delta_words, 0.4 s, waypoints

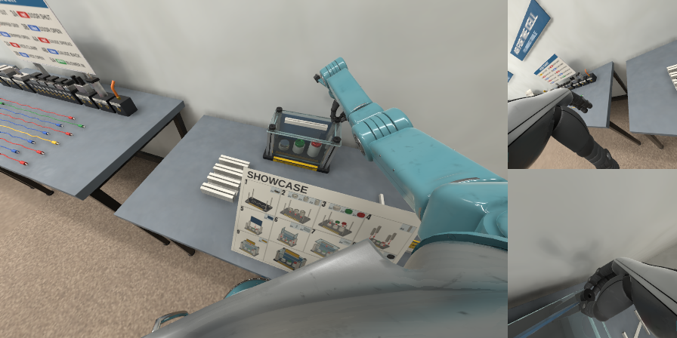R 352 428 603, 0 100 0, 98 0 21, 20, tips 16 29 124, 24 64 125, 6 64 125. L -479 177 141, 0 100 0, 34 0 -94, 96, tips 15 12 123, 21 -106 124, 4 -106 125. Base. Head -20 52. Camera 1390, 0 79 62, 100 0 0

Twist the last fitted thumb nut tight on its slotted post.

R right 0 ccw 14 open 4t500499500i500503501m500503500 L right 0 B500500500
